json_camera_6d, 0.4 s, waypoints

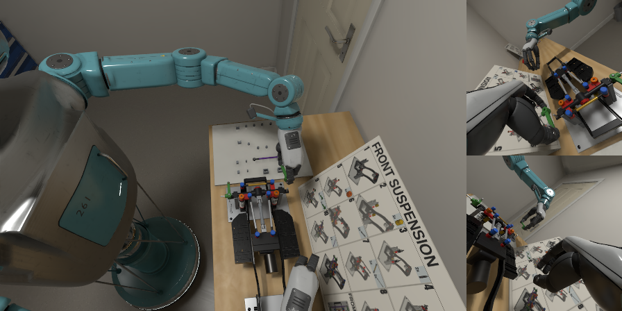R 159 254 526, 41 8 91, 28 -96 -4, 12, tips 15 33 124, 21 60 125, 4 60 125. L 143 44 656, 6 57 82, -22 -80 56, 29, tips 15 -16 124, 15 -77 125, 6 -45 63. Base. Camera 732, -6 -55 -83
{"right": {"position": [0.159, 0.254, 0.526], "rotation": [-0.866, -0.275, 0.417, 0.285, -0.958, -0.040], "gripper": 0.012, "thumb": [0.015, 0.033, 0.124], "index": [0.021, 0.060, 0.125], "middle": [0.004, 0.060, 0.125]}, "left": {"position": [0.143, 0.044, 0.656], "rotation": [-0.973, 0.214, -0.082, -0.223, -0.796, 0.563], "gripper": 0.029, "thumb": [0.015, -0.016, 0.124], "index": [0.015, -0.077, 0.125], "middle": [0.006, -0.045, 0.063]}, "base": [0.000, 0.000, 0.000]}

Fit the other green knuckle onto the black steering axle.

{"right": {"position": [0.159, 0.255, 0.526], "rotation": [-0.867, -0.275, 0.416, 0.284, -0.958, -0.041], "gripper": 0.012, "thumb": [0.015, 0.033, 0.124], "index": [0.022, 0.060, 0.125], "middle": [0.004, 0.060, 0.125]}, "left": {"position": [0.154, 0.065, 0.670], "rotation": [-0.994, 0.107, 0.004, -0.086, -0.818, 0.568], "gripper": 0.014, "thumb": [0.015, -0.024, 0.123], "index": [0.016, -0.068, 0.124], "middle": [0.006, -0.045, 0.063]}, "base": [0.000, 0.000, 0.000]}
